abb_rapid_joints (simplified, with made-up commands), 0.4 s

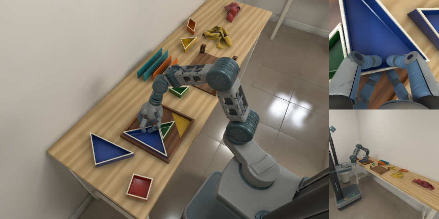R joints 20 -29 26 103 -31 41 24, 591 152 43, 2 40 -92, 99 13 7, 21, tips 0 -20 157, 21 0 157, 0 20 157, -21 0 157. Torso joints 576. Base. Camera 163 541 963, 38 -47 -80, -76 -65 2
MoveAbsJ [19.6,-29.3,25.7,103.4,-31.4,41.2,24.4], v10, fine, tool0;
g_MoveTo 20.8;
Set_thumb [0.0,-20.1,156.9];
Set_index [20.5,0.0,156.9];
Set_middle [0.0,19.7,156.9];
Set_ring [-21.4,0.0,156.6];
Set_torso [576.4];
Set_base [0.0,0.0,0.0];

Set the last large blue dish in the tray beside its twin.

MoveAbsJ [19.4,-28.9,24.2,102.7,-32.6,43.1,25.8], v40, fine, tool0;
g_MoveTo 24.4;
Set_thumb [0.0,-21.6,157.8];
Set_index [21.8,0.0,157.4];
Set_middle [0.0,21.1,157.5];
Set_ring [-21.4,0.0,157.6];
